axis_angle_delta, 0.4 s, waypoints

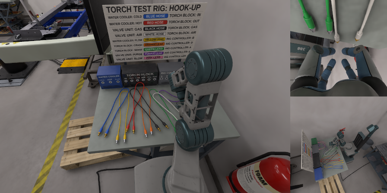R 285 -145 75, -66 -28 -70, -18 -84 51, 34, tips 0 -27 158, 27 0 158, 0 26 158, -26 0 157. Base. Head -6 49. Camera 18 155 688, 66 -7 -75, -10 -100 0

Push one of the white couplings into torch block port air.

position: 0.3 0.7 -3.2; rotation: -0.02 0.05 1.00 2.3; gripper: 3.5; thumb: 0.0 0.0 0.0; index: 0.0 0.0 0.0; middle: 0.0 0.0 0.0; ring: 0.0 0.0 0.0
base: 0.0 0.0 0.0
head: -0.1 0.0
